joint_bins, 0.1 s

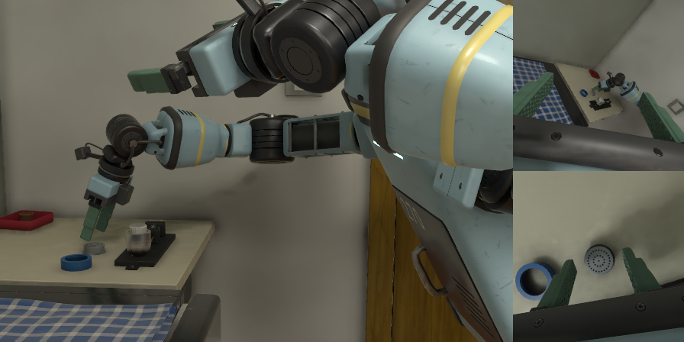R joints 102 51 -69 77 -117 80 40, 659 -418 897, 35 -12 -93, -27 -96 2, 60. L joints 42 96 12 129 -36 23 -6, 447 242 1247, 59 -80 -7, -71 -56 42, 110. Torso joints 390. Base. Camera 417 993 1248, -6 -98 -16, -100 6 0

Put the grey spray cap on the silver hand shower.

127 128 128 128 127 127 128 139 128 128 128 128 128 128 128 255 128 128 128 128
